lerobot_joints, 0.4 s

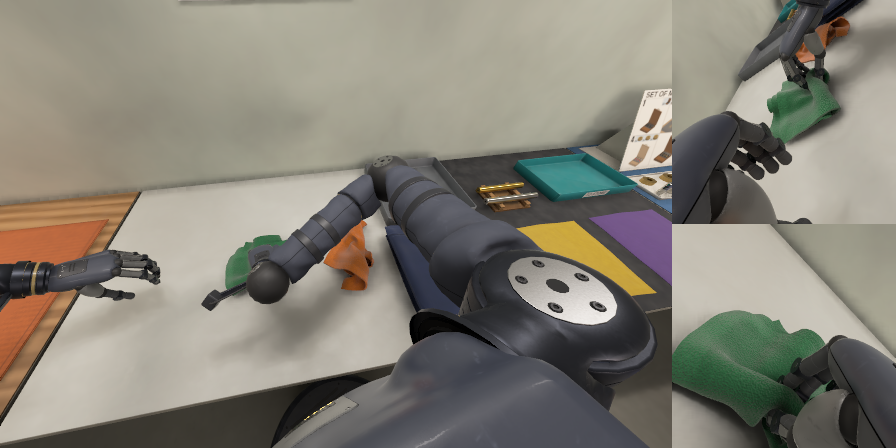R joints 76 25 -107 121 23 -95 111, 466 -56 31, 16 -3 -99, 98 -15 16, 3, tips 17 43 123, 22 61 126, 3 60 125, -13 54 122, -27 55 109. L joints 67 47 -73 71 130 -72 -84, 558 196 88, -2 -31 -95, 7 95 -31, 50, tips 15 -14 125, 21 -79 126, 4 -80 126, -12 -80 122, -28 -82 110. Torso joints 661. Base. Head -34 49. Camera 114 -44 570, 54 -37 -75, -56 -83 0
{"right_j1.pos": 75.6, "right_j2.pos": 25.4, "right_j3.pos": -106.6, "right_j4.pos": 120.7, "right_j5.pos": 23.5, "right_j6.pos": -94.8, "right_j7.pos": 111.2, "right_grip.pos": 3, "right_thumb_x.pos": 16.9, "right_thumb_y.pos": 42.6, "right_thumb_z.pos": 122.5, "right_index_x.pos": 21.7, "right_index_y.pos": 61.4, "right_index_z.pos": 126.2, "right_middle_x.pos": 3.3, "right_middle_y.pos": 60.3, "right_middle_z.pos": 125.4, "right_ring_x.pos": -12.7, "right_ring_y.pos": 54.0, "right_ring_z.pos": 121.8, "right_little_x.pos": -27.3, "right_little_y.pos": 54.8, "right_little_z.pos": 109.2, "left_j1.pos": 67.0, "left_j2.pos": 47.0, "left_j3.pos": -73.0, "left_j4.pos": 71.1, "left_j5.pos": 130.1, "left_j6.pos": -72.2, "left_j7.pos": -83.8, "left_grip.pos": 52, "left_thumb_x.pos": 14.9, "left_thumb_y.pos": -14.3, "left_thumb_z.pos": 124.7, "left_index_x.pos": 20.8, "left_index_y.pos": -79.3, "left_index_z.pos": 125.5, "left_middle_x.pos": 3.9, "left_middle_y.pos": -79.6, "left_middle_z.pos": 125.6, "left_ring_x.pos": -12.4, "left_ring_y.pos": -80.2, "left_ring_z.pos": 121.5, "left_little_x.pos": -27.6, "left_little_y.pos": -81.7, "left_little_z.pos": 109.6, "t1.pos": 661.4, "forward.pos": 0.0, "left.pos": 0.0, "turn_left.pos": 0.0, "pan.pos": -34.4, "tilt.pos": 48.8}

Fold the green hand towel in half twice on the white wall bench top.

{"right_j1.pos": 74.9, "right_j2.pos": 25.3, "right_j3.pos": -106.5, "right_j4.pos": 121.5, "right_j5.pos": 24.0, "right_j6.pos": -95.4, "right_j7.pos": 111.6, "right_grip.pos": 0, "right_thumb_x.pos": 17.9, "right_thumb_y.pos": 58.6, "right_thumb_z.pos": 114.5, "right_index_x.pos": 20.7, "right_index_y.pos": 46.4, "right_index_z.pos": 120.2, "right_middle_x.pos": 4.3, "right_middle_y.pos": 53.3, "right_middle_z.pos": 122.4, "right_ring_x.pos": -12.8, "right_ring_y.pos": 55.8, "right_ring_z.pos": 122.0, "right_little_x.pos": -27.3, "right_little_y.pos": 57.8, "right_little_z.pos": 109.2, "left_j1.pos": 67.1, "left_j2.pos": 47.0, "left_j3.pos": -73.0, "left_j4.pos": 71.1, "left_j5.pos": 130.1, "left_j6.pos": -72.2, "left_j7.pos": -83.8, "left_grip.pos": 52, "left_thumb_x.pos": 14.8, "left_thumb_y.pos": -14.6, "left_thumb_z.pos": 124.7, "left_index_x.pos": 20.8, "left_index_y.pos": -79.1, "left_index_z.pos": 125.5, "left_middle_x.pos": 3.8, "left_middle_y.pos": -79.5, "left_middle_z.pos": 125.6, "left_ring_x.pos": -12.4, "left_ring_y.pos": -80.0, "left_ring_z.pos": 121.5, "left_little_x.pos": -27.6, "left_little_y.pos": -81.7, "left_little_z.pos": 109.6, "t1.pos": 661.0, "forward.pos": 0.0, "left.pos": 0.0, "turn_left.pos": 0.0, "pan.pos": -34.2, "tilt.pos": 48.8}
